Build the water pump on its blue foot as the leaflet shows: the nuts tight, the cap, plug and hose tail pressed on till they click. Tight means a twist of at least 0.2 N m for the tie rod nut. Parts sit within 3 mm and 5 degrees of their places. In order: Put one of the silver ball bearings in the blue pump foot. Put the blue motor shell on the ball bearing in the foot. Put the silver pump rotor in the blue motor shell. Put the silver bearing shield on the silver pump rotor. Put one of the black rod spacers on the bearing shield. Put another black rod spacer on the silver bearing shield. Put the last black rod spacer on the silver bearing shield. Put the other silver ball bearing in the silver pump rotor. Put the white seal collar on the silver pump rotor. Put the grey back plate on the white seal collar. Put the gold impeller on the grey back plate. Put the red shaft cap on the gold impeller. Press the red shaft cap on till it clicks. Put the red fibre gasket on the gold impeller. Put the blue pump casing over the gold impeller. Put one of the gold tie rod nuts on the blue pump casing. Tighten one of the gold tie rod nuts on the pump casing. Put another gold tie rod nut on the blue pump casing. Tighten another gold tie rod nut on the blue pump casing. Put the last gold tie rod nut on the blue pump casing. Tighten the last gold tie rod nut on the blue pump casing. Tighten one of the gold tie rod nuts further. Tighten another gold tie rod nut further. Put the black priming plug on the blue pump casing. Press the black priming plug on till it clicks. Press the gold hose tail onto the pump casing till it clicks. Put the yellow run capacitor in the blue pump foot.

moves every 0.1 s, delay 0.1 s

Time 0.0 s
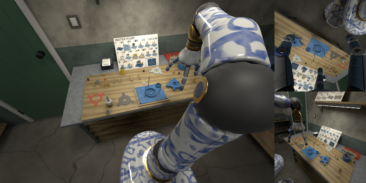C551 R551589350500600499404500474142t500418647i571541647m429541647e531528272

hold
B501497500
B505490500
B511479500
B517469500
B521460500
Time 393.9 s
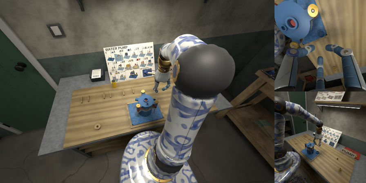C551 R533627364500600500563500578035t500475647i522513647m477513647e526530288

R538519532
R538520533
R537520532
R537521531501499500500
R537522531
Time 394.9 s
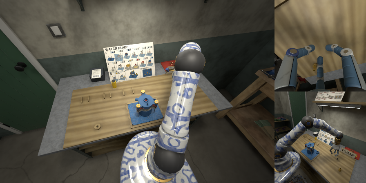C551 R573649398500600500562500579035t500475647i522513647m477513647e542553327

R525526523
R517521516
R509512508
hold
hold
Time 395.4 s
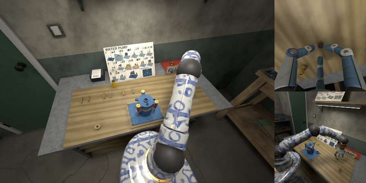C551 R583659407500600500562500578035t500475647i522513647m477513647e550569337

R499500500500499500500
hold
hold
R499509501500501499500m501499500
R499517501
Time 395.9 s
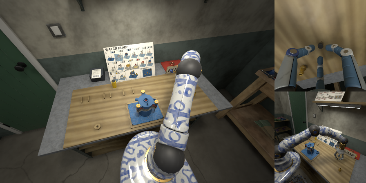C551 R583660407500600500562500579035t500475647i522513647m477513647e550569337

R499517501
R499512500
R499507499
hold
hold
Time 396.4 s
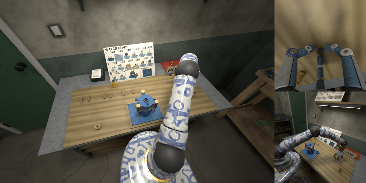C551 R582667407501600500562499578035t500475647i522513647m478512647e550572339

hold
Rt500503500i497499500m502499500
Rt500505500i495498500m504498500
Rt500505500m504498500
Rt500505500i495497500m504498500
Rt500505500i496497500m504498500
Rt500505500i496497500m504498500
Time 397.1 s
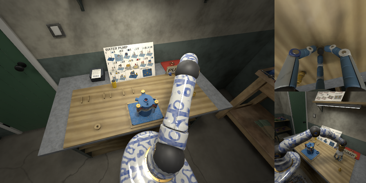C551 R582666407501600500562499578025t500480647i517511647m482510647e550571339

Rt500505500i495497500m504498500
Ri498499500m504497500
Rt500500499i500500499m504497500
Rm505497500
Rt500502499i498498499m501500499
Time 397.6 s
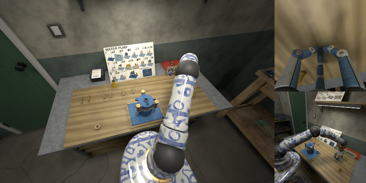C551 R582666407501600500562499578016t500484647i515509647m487507647e550571339

Rt500507498i492495497m505498497
Rt500510497i488493495m508495495
Rt500509496i488493494m509494495
hold
hold
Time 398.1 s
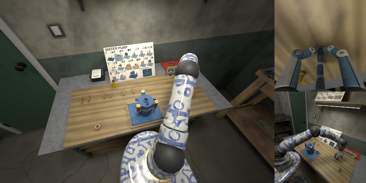C551 R582666407501600500562499578013t500486647i514508647m488506646e550571339

Rm509495495
R500497500
R500493500t500509496m510494494
R499485499500498500500i488492494
R496477496500496500500
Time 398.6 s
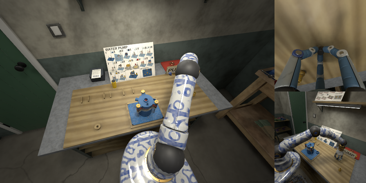C551 R582665407501600500562499578013t500486647i514508647m489506646e550571339

R487470488500493500500i488492493
R478467479499490500500i487492493m510494494
R472466473499488500500t500510495m511493493
R469469471499487500500t500511495i486491492m512493493
R467473469499487501500
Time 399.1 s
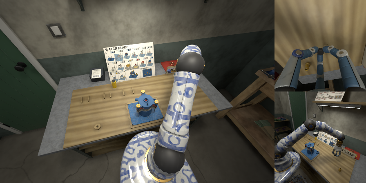C551 R574650399501600501550499587013t500486647i513508647m489506646e544556329

R467475468499487501500
R466476467499487500500
R465477467499488500500
R464479467499488501500
R464480466499487501500
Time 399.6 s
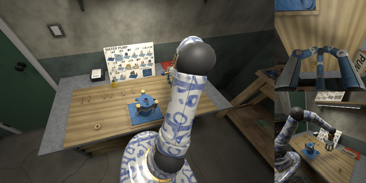C551 R556636382501600501527499596012t500486647i513508647m489506646e535539310

R464481466499487500500
R464482466499487500500
R463484465499487501500
R463485465499487501500
R462487465499487501500
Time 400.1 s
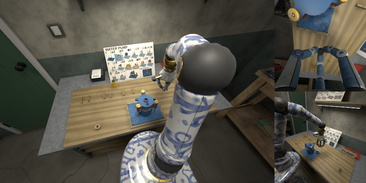C551 R537626363501600502504498600012t500486647i513508647m489506646e528530288

R462489464499487500500
R462493464499488500500
R463497465499488501500
R470506473498492501500
R480514482498496501500
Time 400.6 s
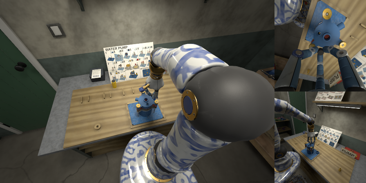C551 R517621344501600502480498598012t500486647i513508647m489506646e525527268

R489512491
hold
R500500499500500500500
hold
R500500500
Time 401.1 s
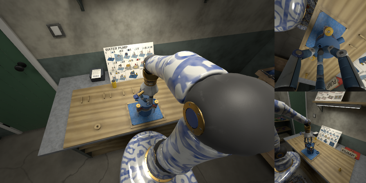C551 R512625339500600500477500597012t500486647i513508647m489506646e525527266

R502504500501500501500
R504509500501500502500
R503511499501500502500
R501510500i486490491
R500509500
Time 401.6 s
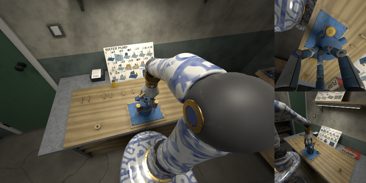C551 R513629339498600502477498597012t500486647i513508647m489506646e525527267

R500507500
R499504500
hold
R500500500
hold
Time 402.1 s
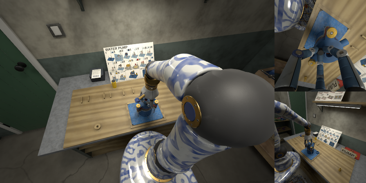C551 R512632339498600502477498597012t500486647i513508646m489506646e525527268

Rt500509496i489493494m509495495
Rt500503499i496497499m503498499
Rt500499500i501500500m499500500
Rt500499500i501500500m499501500
Rt500498499i501501499m498501499
Rt500498500i502501500
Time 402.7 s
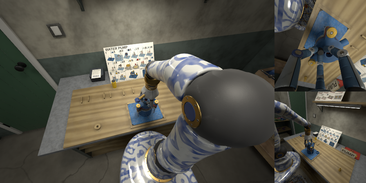C551 R513632339498600502477498597016t500484647i515509647m487507646e525527268

Rt500495500i504502500m496503500
Rm496503501
Ri502501500m496502501
hold
R500499500
R500492500
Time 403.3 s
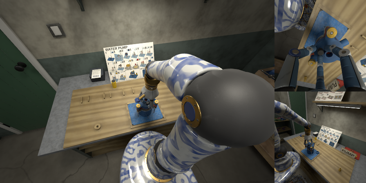C551 R513632339498600502477498597026t500479647i519511647m483510646e525527268

R500485500499500499500
R500481500
R500482500499500498500m499501501
R500489500
R500496500m500501500
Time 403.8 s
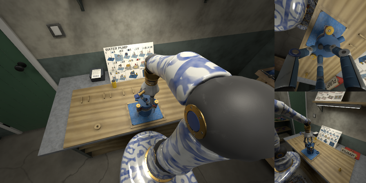C551 R513624339500600501477499597026t500479647i519511647m482510647e525527265

hold
hold
Rt500503500i497498500m503498500
Rt500506500i495497500m504497500
Rm504497500
Rt500506500i495497500m505497500
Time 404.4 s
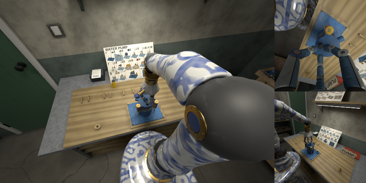C551 R513623339500600501477500597019t500483647i516509647m485509647e525527265

Rt500506500i495497500m505497500
Rt500506500i495497500m505497500
Rt500506500i494497500m505497500
Rt500506500i494497500m505497500
Rt500506499i494497499m505497499
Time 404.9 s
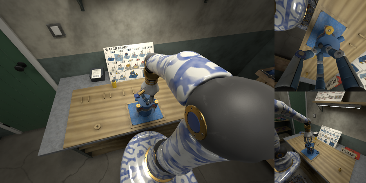C551 R513623339500600501477500597003t500491647i509505647m491505647e525527265

Rt500502499i497498498m503498499
R500501500t500505497i493496496m506496496
R500506500
R500511500t500505498i494496497m506497497
R500511500
R500509500
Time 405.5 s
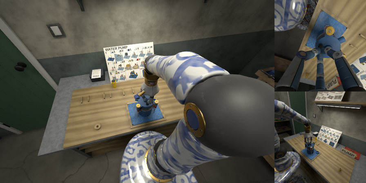C551 R513626339500600501477500597000t500493647i506504647m493504647e525527266

R500508500
R501510500
R501513500t500507496i492495495m509495495
R501516500
hold
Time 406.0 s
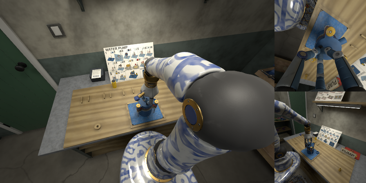C551 R512628339500600501477499597000t500493647i506504646m493504647e525527268

R500515500t500507497
R500508500
R500500500
R500491500
R500484500
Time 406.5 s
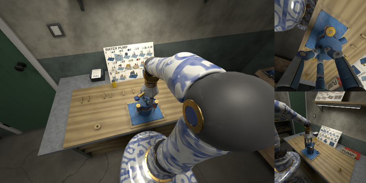C551 R513627339500600500477500597000t500494647i506504646m494504647e525527267

R500487500t500508497i491494495m509494495
R500495500t500508496i489493494m510494494
Rt500509495i488493493m511493493
Rt500510494i487492492m512493492
R502499501
R509492504t500502497i495496495m505496495
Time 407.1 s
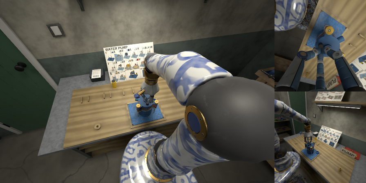C551 R512623339500600501477500597000t500494647i506504647m494504647e525527265

R519486508t500488500i508505499m492505499
R532490514t500479500i518510500m483510500
R542499519t500480501i518511501m483511501
R547506522
R548509522t500496500i506503500m494503500
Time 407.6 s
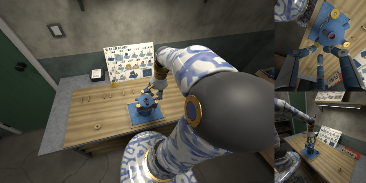C551 R525620344500600500477500597028t500476647i518511646m482511646e526527268

R547511521m498501500
R546513520
R546514521
R546515521
R546516520
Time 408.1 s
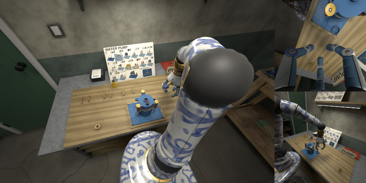C551 R550626356499600500477500597040t500472647i524514646m476514646e530529285

R545517520
R545518521
R545519521501499499500e523516531
R545519521
R544519520
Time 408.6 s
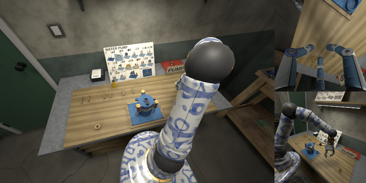C551 R575635367499600500476500597040t500472647i524514646m476514646e539536303

R543520520500500499500
R543522520
R543523520
R541524519
R533523516
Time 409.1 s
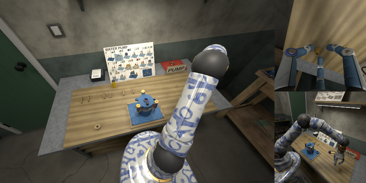C551 R598646378499600499476501597040t500472647i524514646m476514646e554550319

R524521512
R513513507
hold
hold
hold
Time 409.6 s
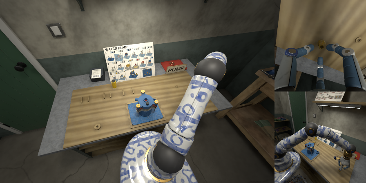C551 R609654383500600500476500597040t500472647i524514646m476514646e561560325

R499511501
R498521502
R498522502
R499517501501500499500
R499510500
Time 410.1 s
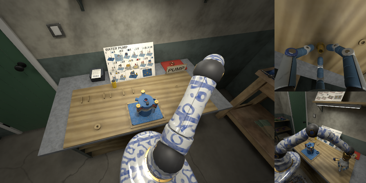C551 R609661384500600500476500597040t500472647i524514646m476514646e562563327

hold
hold
hold
Rt500503500i498499500m502499500
Rt500505500i496498500m503498500
Rt500505500m504498500
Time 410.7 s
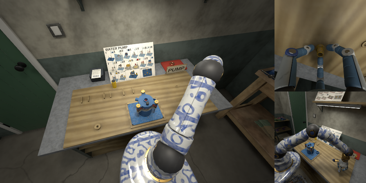C551 R609664384501600501476499597038t500474647i524514646m477514646e562563327

Rt500505500i496498500m504498500
Rt500505500i496498500m504498500
Rt500505500i496498500m504497500
Rt500505500i496498500
Rt500505500i496498500m504497500
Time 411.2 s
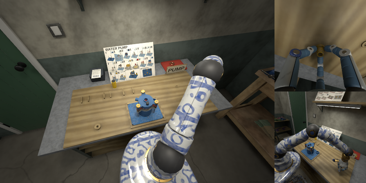C551 R609664384501600501476499597024t500482647i518511646m482511646e562563327

Rt500505500i496498500m504498500
Rt500500499i496497500m504498500
Rt500499500i500499500m504498500
Ri501500500m504498500
Rm502499500
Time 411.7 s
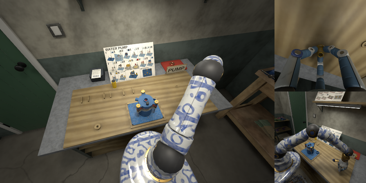C551 R609663384501600501476499597016t500484647i515509647m487508647e562563327

Rt500506497i491495496m507496496
Rt500511494i485491492m512493492
Rt500510495i486492493
R499497500500499500500t500510495i486492492m512493492
R496487499500498500500m512494493
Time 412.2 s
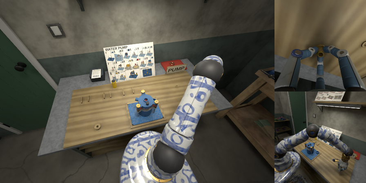C551 R608664384501600501476499597012t500485646i514508646m489506645e562563327

R491476496500496500500i485491492
R478471491499492500500
R464470487499488500500t500512494i484490490m513493492
R457471484500486500500t500513494i482489489m515492491
R455473483500485501500t500515492i480488487m517491489
